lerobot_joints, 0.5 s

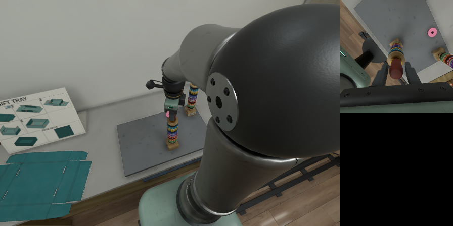R joints 48 -5 44 133 5 51 112, 356 -11 326, 0 0 -100, 87 -49 0, 39. Torso joints 583. Base. Head -19 52. Camera 3 125 817, 58 -20 -79, -33 -94 0
{"j1.pos": 47.7, "j2.pos": -5.4, "j3.pos": 43.6, "j4.pos": 132.6, "j5.pos": 4.8, "j6.pos": 51.4, "j7.pos": 111.9, "grip.pos": 36, "t1.pos": 583.1, "forward.pos": 0.0, "left.pos": 0.0, "turn_left.pos": 0.0, "pan.pos": -19.2, "tilt.pos": 52.1}

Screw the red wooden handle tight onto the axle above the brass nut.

{"j1.pos": 40.7, "j2.pos": -4.8, "j3.pos": 37.3, "j4.pos": 132.6, "j5.pos": 3.3, "j6.pos": 51.3, "j7.pos": 50.9, "grip.pos": 36, "t1.pos": 583.1, "forward.pos": 0.0, "left.pos": -0.1, "turn_left.pos": 0.0, "pan.pos": -19.4, "tilt.pos": 52.0}
